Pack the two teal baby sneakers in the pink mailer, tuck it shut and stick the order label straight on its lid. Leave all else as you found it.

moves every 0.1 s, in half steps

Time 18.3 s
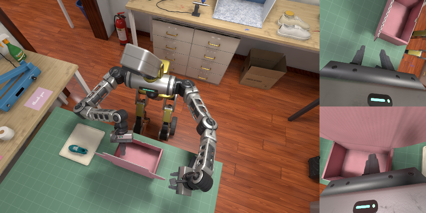C562 R455739302501572431400499498000e392728363 L517728268451587508516500599044e562707328

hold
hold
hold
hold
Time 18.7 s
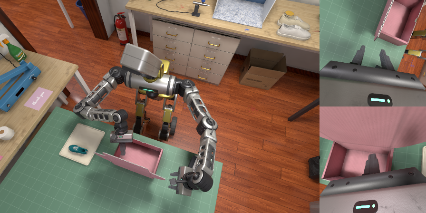C562 R455739302501573431400499497000e392729363 L517728268451587508516500599044e562707328

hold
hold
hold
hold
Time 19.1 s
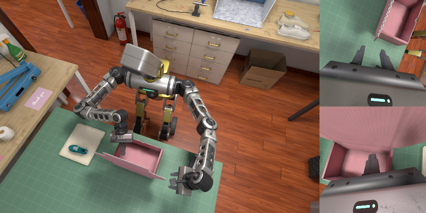C562 R455739302501573431400499497000e392729363 L517728268451587508516500599044e562707328

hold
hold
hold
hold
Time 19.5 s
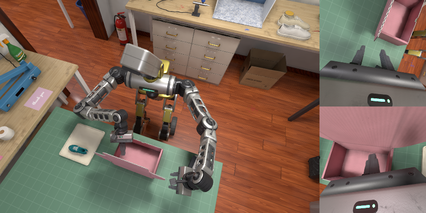C562 R455739302501573431400499497000e392729363 L517728268451587508516500599044e562707328

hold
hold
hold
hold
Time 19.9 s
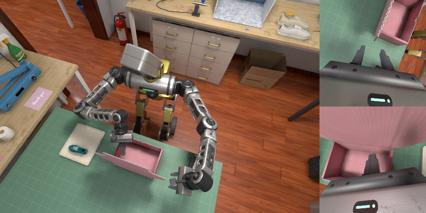C562 R455739302501573431400499497000e392729363 L517728268451587508516500599044e562707328

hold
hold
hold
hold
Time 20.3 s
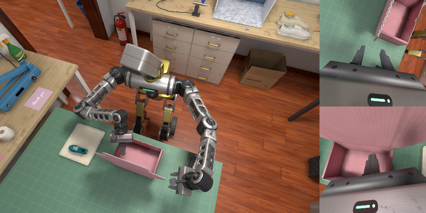C562 R455739302501573431400499497000e392729363 L517728268451587508516500599044e562707328

hold
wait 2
R488492517500496500540 L506492515500500502500
R476484536502490500540 L513482530
R464476554504482500540 L521470547502498504500
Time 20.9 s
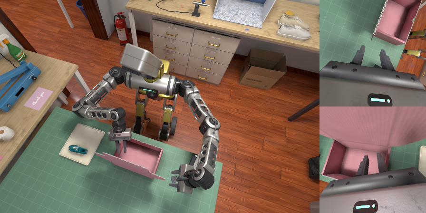C562 R452737306504573432400499494039e389728366 L518726272450586508516500599044e567707330

R455470566506478503537 L524462561501500508500
R450466573506478503500 L529458569501500508500
R450466577504478502500 L528458573503500508500
R447470579506476501500 L522464577503500508500
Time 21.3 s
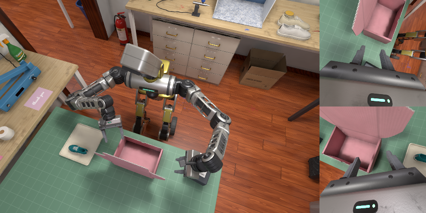C562 R442730321514575435403498477076e376727378 L524718286445583509516500599044e583709337

R445472579506476501500 L518470578501500508500
R445474579506476503500 L513474582501500510500
R445478579506476503500 L511478586503500510500
R445482581506476503500 L507482585503500508500
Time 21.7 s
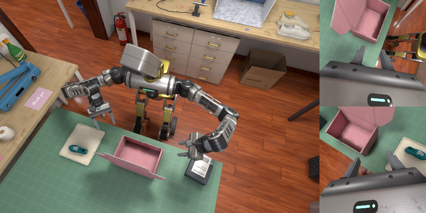C562 R429725339524578442408498460076e366726398 L527712304440579509515501599044e595712346

R443484582506476503500 L503486585503500508500e545506547
R443488582506476501500 L501488587503500508500
R443492582506476501500 L501488587503500508500
R443492580506478503500 L501490585503500508500
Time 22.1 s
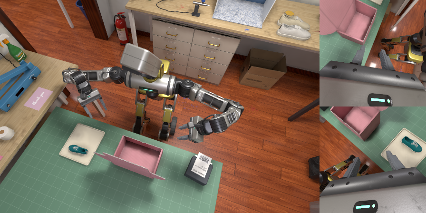C562 R417722357533580450417499444076e361724426 L528709324435575509515500599044e604714356

R448492575506478503500e523456641 L502492579501500508500
R461494560504482500500e529466606 L502492559501500506500
R471496541502488500500e525478567 L500494538
R484498520e513490530 L498498518
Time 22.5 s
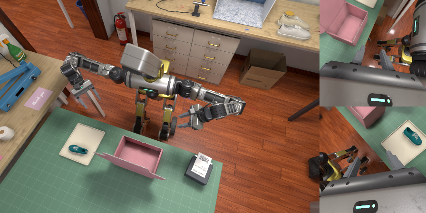C562 R408720370539581456425500434076e367716450 L528707337432572510514500599044e609716364

hold
L500500500
hold
R500504502
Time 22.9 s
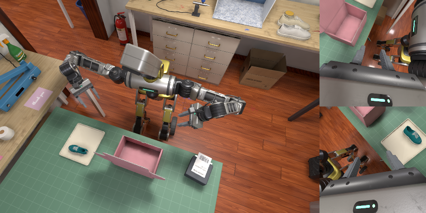C562 R407720371539582457426500433076e367716451 L528707338432572510514500599044e609716364

R499520506505506494500 L502496502500500502500
R497540510507512489500 L502490504
R496562516508520485500 L503484508500500504500
R494578519510526481500 L503480510502500504500
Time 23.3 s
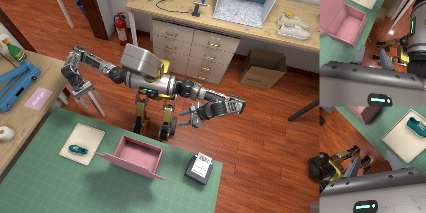C562 R407729373541581457420509440076e373713462 L528705339430571510514500599044e609715364

R494582521510528479500 L505476513501500506500
R492582521512528477500 L504472515501500506500
R491580523512528479500 L504470515501500506500
R490580523510528481500 L505472513501500506500
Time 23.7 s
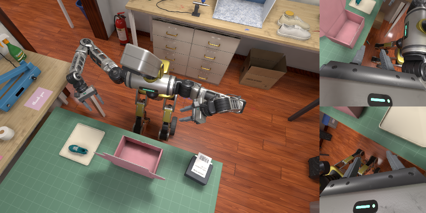C562 R405747378545577455412527460076e383711475 L529699342427568511514500599044e610715365

R490578523510530481500 L503476512501500506500
R488576523512530481500 L503480510499500506500
R486574521512530481500e517494514 L503486506500500504500
R484574520512532483500e513498511 L502490504
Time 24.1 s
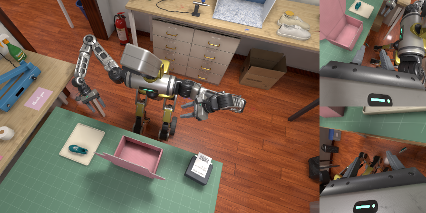C562 R402764383546574451411543483076e389709479 L530695344424565511514500599044e610714365

R482570522512532485500e511492507
R482568522511532487500
R480566520511534487500
R478564520511534487500
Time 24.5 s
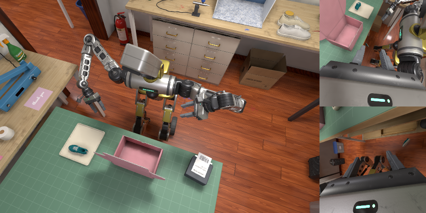C562 R398780387541573446416554510076e390707480 L530694344424565511514500599044e610714365

R476562522511534489500 L500500500
R476560522511534491500
R474558521511534493500
R474556521511534495500
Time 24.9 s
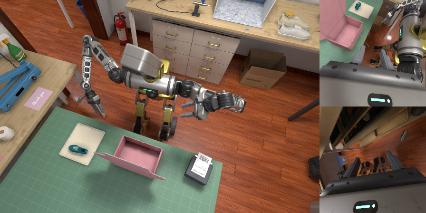C562 R393794392532575442426558535076e388707479 L530694344424565511514500599044e610714365

R472556521512536497500
R470554521514536499500
R470554521514534501500
R470556519514534503500
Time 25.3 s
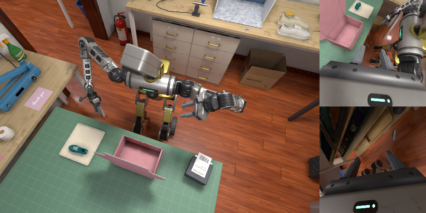C562 R386806397517581443440554559076e383705473 L530694344424565511514500599044e610714365

R470558519513534505500
R470560517515532508500
R472566515517532510500
R476574518517532512500
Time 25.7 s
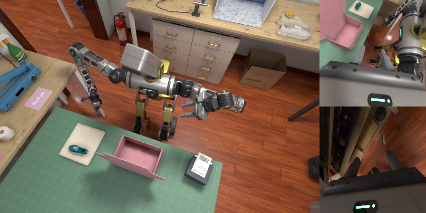C562 R380820400499587451455543578076e371706455 L530694344424565511514500599044e610714365

R480586518519530514500
R484594516521528514500
R490602515523524514500
R497606512521520514500
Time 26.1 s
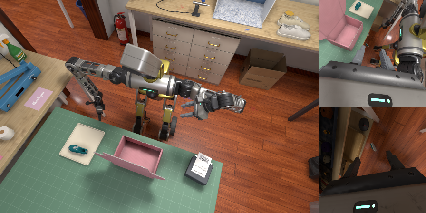C562 R377837403483592464468529590076e363724441 L530694344424565511514500599044e610714365

R503608510519516512500
R507608507517512512500
R512606505515510510500
R516606504515510510500
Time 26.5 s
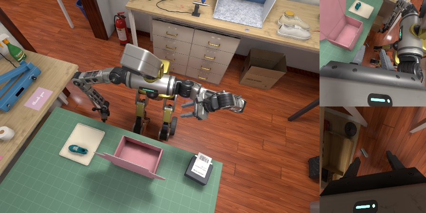C562 R377862405471593480476514596076e366749431 L530694344424565511514500599044e610714365

R516604504513508507500
R516598502511506507500
R512578501510504505500e544570462
R508554499508504503500
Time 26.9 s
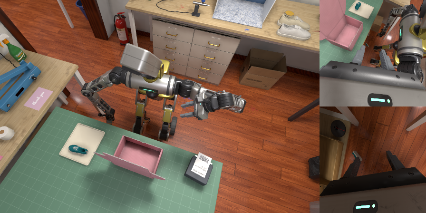C562 R381886406464593491482502598076e375768423 L530694344425565511514500599044e610714365

R504528500504502502500
hold
hold
hold
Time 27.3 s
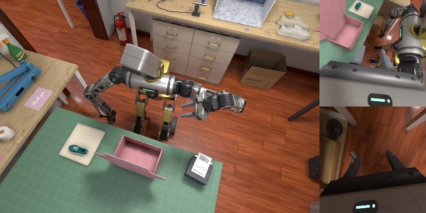C562 R382889406463593493483500599076e378771421 L530694344424565511514500599044e610714365

R498502498 L500502500
R500508498e500508500 L500508500e502508504
R500518500e500518500 L500518500e502518502
R500526500e498526500 L500526500e500528500
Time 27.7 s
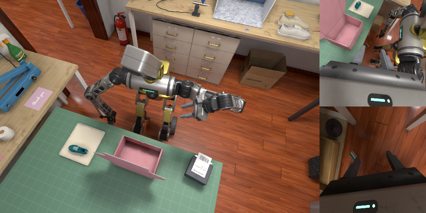C562 R381892406463593493483500599076e378773421 L530697344424565511514500599044e610716365

R500534500e498534500 L500534500e500536500
R500542500e500542500 L500542500e502542502
R500550500e504548500 L500550500e504546504
R502550500e506548499 L500550500e504546504
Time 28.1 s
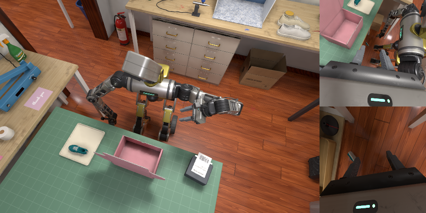C562 R382903406463593493483500598076e378783421 L530708344424565511514500599044e610725366

R500544500e502542498 L500544500e502542502
R498542500e502542500 L500542500e502542502
R500540500e500540500 L500540500e500540500
R500538500e500540500 L500538500e500540500
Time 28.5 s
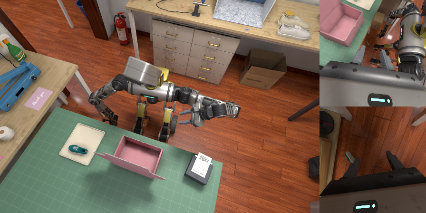C562 R382912406463593493483500598076e379792421 L530717344424565511514500599044e611734366

R500536500e498538500 L500538500e500540500
R500540500e500540500 L500540500e500540500
R500540500e500540500 L500538500e500540500
R500538500e498538502 L500538500e500540498
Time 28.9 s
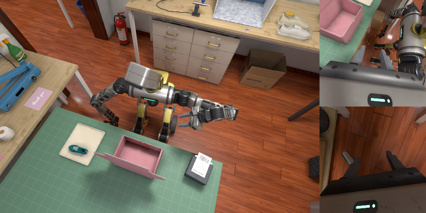C562 R382921406463593493483500598076e379801421 L530726344424565511514500599044e610743366

R500538500e498540500 L500540500e500542500
R500542500e500542500 L500542500e500542500
R500544500e502542500 L500542500e500544502
R500540500e500540500 L500540500e500542500
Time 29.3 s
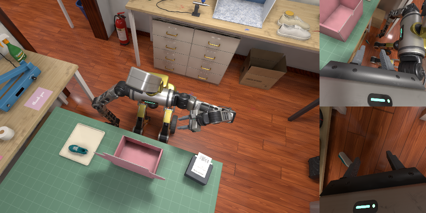C562 R382930406463593493483500598076e379810421 L530735344424565511514500599044e610752366

R500538500e498538500 L500540500e500540500
R500538500e498540500 L500540500e500540500
R500542500e500542500 L500542500e500542500
R500544500e502542500 L500542500e500544500
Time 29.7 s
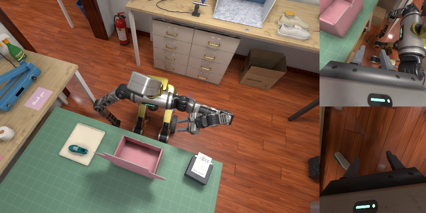C562 R382939406463593493483500598076e379819421 L530744344424565511514500599044e610761366

R500542500e502542500 L500540500e500542500
R500538500e498538500 L500538500e500540500
R500540500e500540500 L500540500e500542500
R500538500e500538500 L500538500e500540500
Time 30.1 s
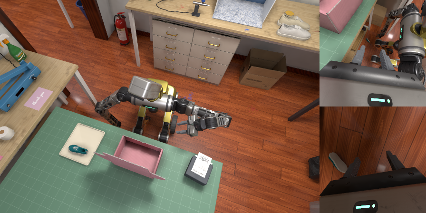C562 R382948406463593493483500598076e379828421 L530753344424565511514500599044e610771366

R500534500e496534502 L500534500e498536498
R500526500e492530503 L500526500e497534494
R500516500e494520501 L500518500e496524496
R500508500e498508500
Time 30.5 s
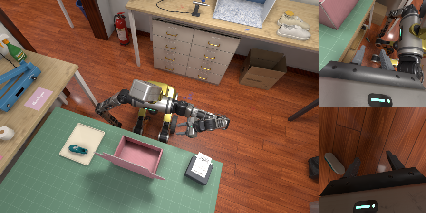C562 R382953406463593493483500598076e378835421 L530758344424565511514500599044e610777365

hold
hold
hold
B501500507
B504500521
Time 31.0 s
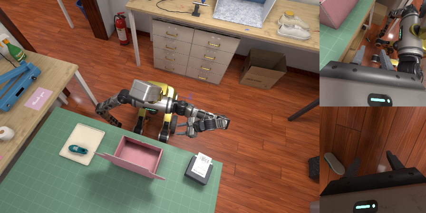C562 R382953405463593493482500598076e378835420 L531758345424565510513500599044e610777366

R500500498 B508500537
L502502500 B511501551
R500500498 B512501561
B513501566
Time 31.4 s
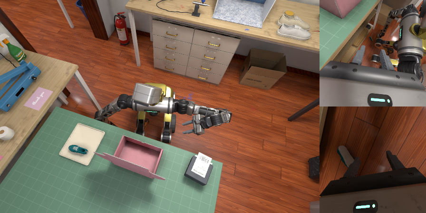C562 R385953385465593488468500595076e379835399 L541758347424565499499500600044e617778380

B513500566
L500500500 B512500560
B510501550
B508501537
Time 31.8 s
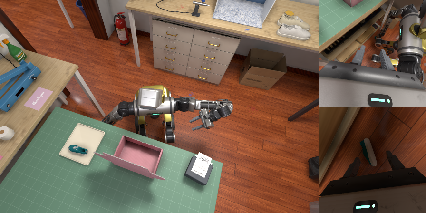C562 R393953360467593481451500587076e385835373 L554758352425565485480500598044e622778398

B504500521
hold
R500500502 L498500498
hold
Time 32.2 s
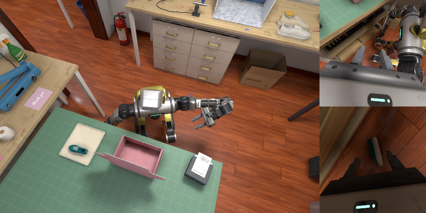C562 R395953356468593480448500585076e386835368 L556758353426565482477500597044e622778402

hold
hold
R496518498
R492536497500498500500
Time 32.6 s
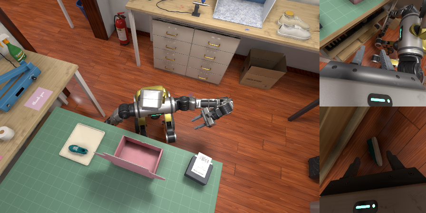C562 R395955356468593480448500585076e387836368 L556758353426565482477500597044e622777401

R492554495500496500500
R488562495500494500500
R488558495
R490548495500498500500
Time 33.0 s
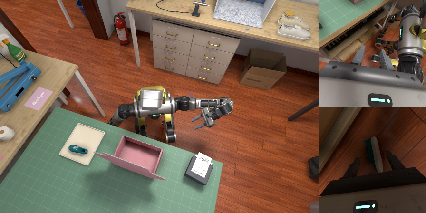C562 R392967355469593479445500583076e396845370 L556758353426565482477500597044e622778401

R492540495
R492534495
R492532495
R492528495
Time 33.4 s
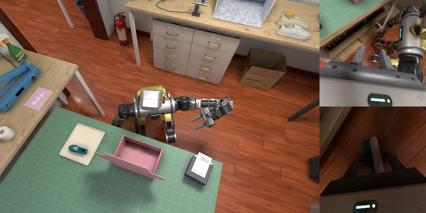C562 R391975354469593479445500583076e407853373 L556758353426565482477500597044e622778402

R496514498
hold
hold
R498500500500500500460
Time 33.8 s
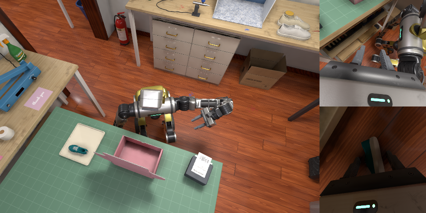C562 R390977353469593479445500583076e411855374 L556758353426565482477500597044e622778402

R500502500500500500460
R500502500500500500460
R500502500500500500490
R500502500500500500490
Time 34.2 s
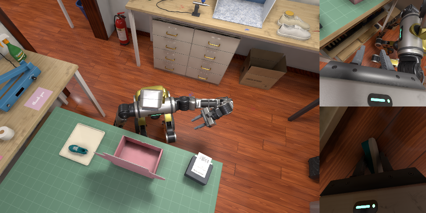C562 R390977353469593479445500583040e411855374 L556758353426565482477500597044e622777402

R500502500500500500490
R500502500500500500490
R500500500500500500490
hold
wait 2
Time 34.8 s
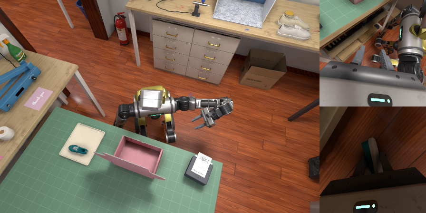C562 R390977353469593479445500583040e411855374 L556758353426565482477500597044e622778402

R500482500
R502462500
R502446502
R508440505
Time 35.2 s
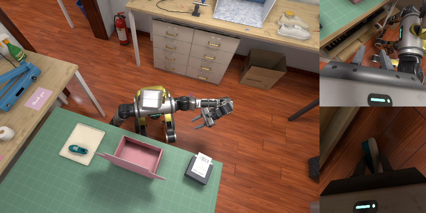C562 R391968354469593479445500583040e399848371 L556758353426565482477500597044e622778402

R513434505e440446482
R519432508
R519442510
R517458510
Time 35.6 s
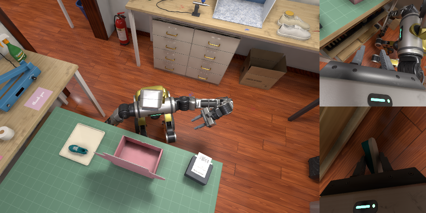C562 R395955356469593479445500583040e388837368 L556758353426565482477500597044e622778402

R510478505
hold
hold
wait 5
B499500496
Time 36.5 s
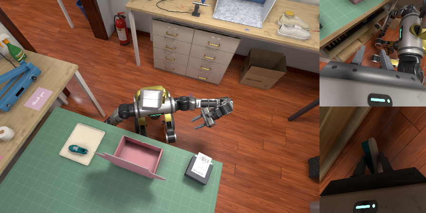C562 R395953356469593479445500583040e386835368 L556758353426565482477500597044e622778402

B497500484
B493500467
R500502502 L498500500 B490500452
B487501442
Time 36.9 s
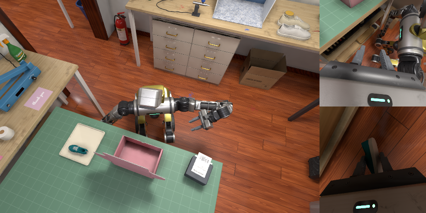C562 R390953368467593482452500588040e382835381 L550758350424565489486500599044e620778392

R500500502 B486501436
L500500500 B486501435
B487501438
B489501447
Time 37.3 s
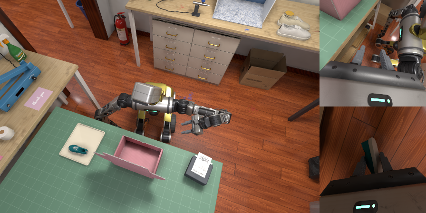C562 R383953395464593489471500596040e378835410 L536758346424565504506500600044e614777373

B492500460
R500500498 B495500476
hold
L502500500
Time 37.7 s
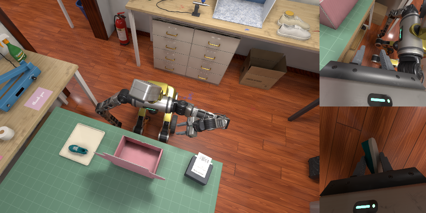C562 R382953407463593492479500598040e378835422 L530758345424565511514500599044e610777366

R500500498
hold
hold
hold
R500496500 L500496500
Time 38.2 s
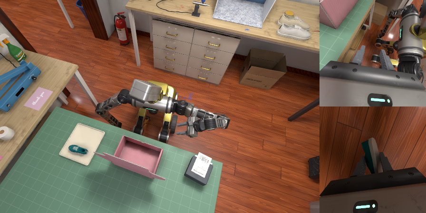C562 R382953406463593492478500598040e378835421 L530758345424565510513500599044e610778366

R500490500e500490500 L500490500e500490500
R500480500e502480500 L500480500e502480502
R500472500e502472500 L500472500e502470502
R500464500e500464500 L500466500e500464500
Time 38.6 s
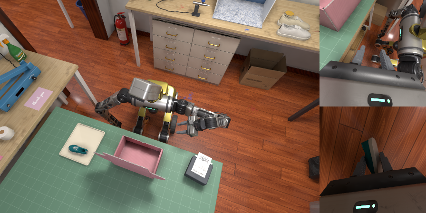C562 R382949406463593492478500598040e378831421 L530754345424565510513500599044e610773366

R500456500e498456500 L500456500e498460498
R500448500e494450501 L500450500e496454496
R500452500e496454502 L500452500e496456496
R500456500e498456502 L500456500e498458498
